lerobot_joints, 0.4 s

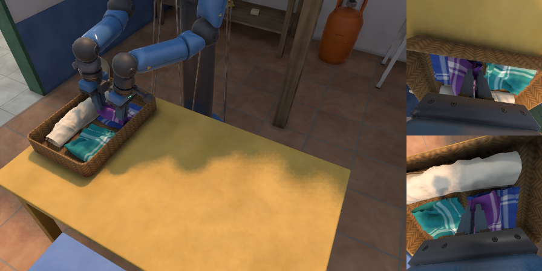R joints -19 8 90 -1 -97 -71, 472 -81 77, 3 0 -100, -100 0 -3, 10. L joints -20 9 88 12 -90 -69, 472 18 76, 3 -24 -97, 100 0 3, 11. Torso joints 763. Base. Camera 1043 638 810, -61 -32 -72, -47 88 2
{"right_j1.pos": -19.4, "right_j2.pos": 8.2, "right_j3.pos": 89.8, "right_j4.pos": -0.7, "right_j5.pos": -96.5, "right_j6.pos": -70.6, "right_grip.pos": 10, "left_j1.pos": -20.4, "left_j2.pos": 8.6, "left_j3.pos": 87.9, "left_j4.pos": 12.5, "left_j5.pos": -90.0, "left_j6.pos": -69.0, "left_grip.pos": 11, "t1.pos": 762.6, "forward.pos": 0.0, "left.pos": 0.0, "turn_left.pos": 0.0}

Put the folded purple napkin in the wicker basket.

{"right_j1.pos": -17.9, "right_j2.pos": 13.3, "right_j3.pos": 80.0, "right_j4.pos": 0.7, "right_j5.pos": -95.3, "right_j6.pos": -72.0, "right_grip.pos": 6, "left_j1.pos": -18.8, "left_j2.pos": 13.9, "left_j3.pos": 77.8, "left_j4.pos": 14.2, "left_j5.pos": -89.2, "left_j6.pos": -70.8, "left_grip.pos": 5, "t1.pos": 762.6, "forward.pos": 0.0, "left.pos": -0.1, "turn_left.pos": 0.0}
